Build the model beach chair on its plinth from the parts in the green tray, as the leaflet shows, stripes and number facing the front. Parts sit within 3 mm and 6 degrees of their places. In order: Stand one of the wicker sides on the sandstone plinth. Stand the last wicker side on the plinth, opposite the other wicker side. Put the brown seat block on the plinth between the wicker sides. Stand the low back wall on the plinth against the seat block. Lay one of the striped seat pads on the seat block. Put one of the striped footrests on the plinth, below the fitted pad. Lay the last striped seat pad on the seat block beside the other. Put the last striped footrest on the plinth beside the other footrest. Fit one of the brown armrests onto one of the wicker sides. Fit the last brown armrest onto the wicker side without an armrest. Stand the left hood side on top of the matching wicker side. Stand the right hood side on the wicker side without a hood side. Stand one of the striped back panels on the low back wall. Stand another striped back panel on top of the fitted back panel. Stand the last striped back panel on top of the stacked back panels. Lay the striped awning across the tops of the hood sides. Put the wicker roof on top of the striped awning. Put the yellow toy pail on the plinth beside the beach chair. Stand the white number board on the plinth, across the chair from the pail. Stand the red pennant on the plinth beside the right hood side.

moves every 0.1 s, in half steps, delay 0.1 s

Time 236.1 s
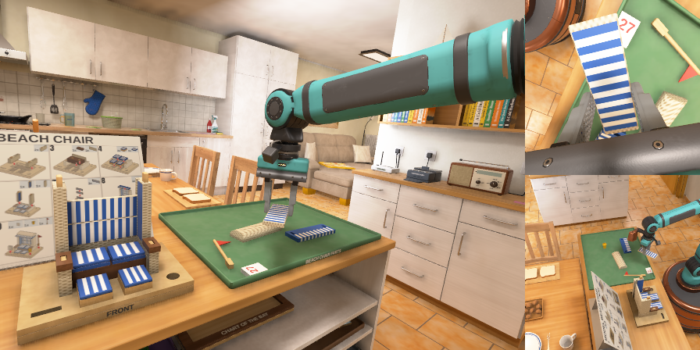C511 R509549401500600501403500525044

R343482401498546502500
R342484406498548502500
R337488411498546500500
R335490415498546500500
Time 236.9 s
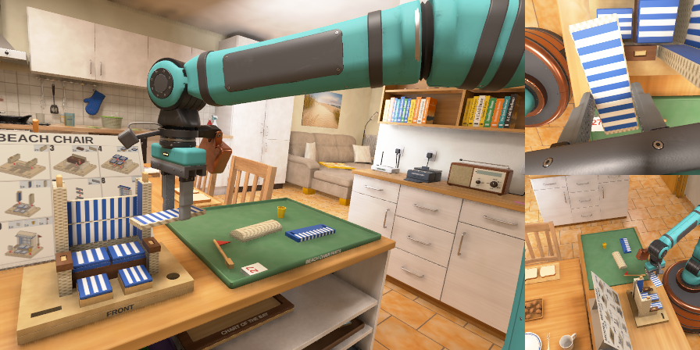C511 R458546374501600501428500570044

R385518463498528502500
R414528474498520502500
R448546485498512502500
R475558495
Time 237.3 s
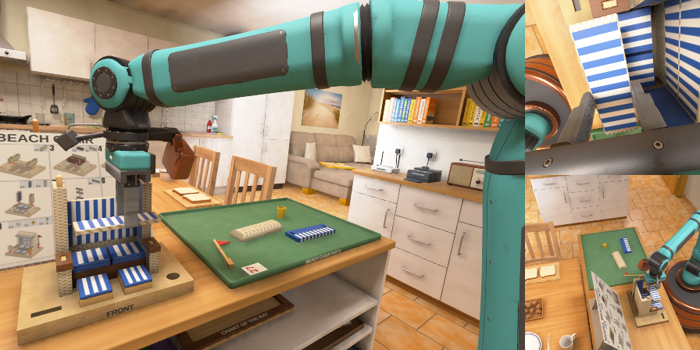C511 R442550369500600500438500579044

R493558497
R500544498
R502526498
hold
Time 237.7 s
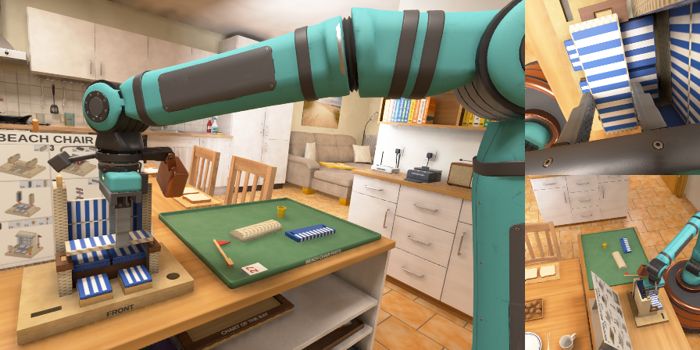C511 R440558369500600500439500579044

hold
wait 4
R504496499
hold
hold
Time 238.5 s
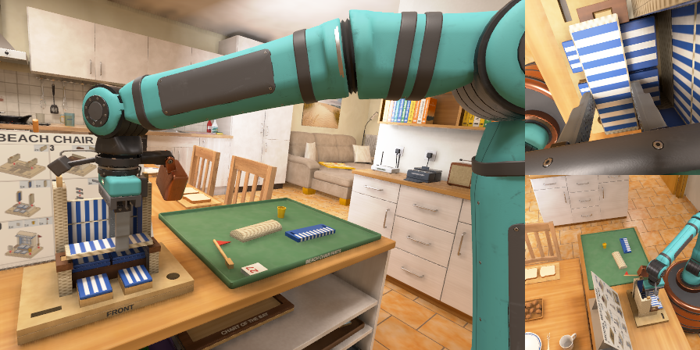C511 R441559369500600500439500579044

R504504499
R506512499
R504512499
R504508499502500500510
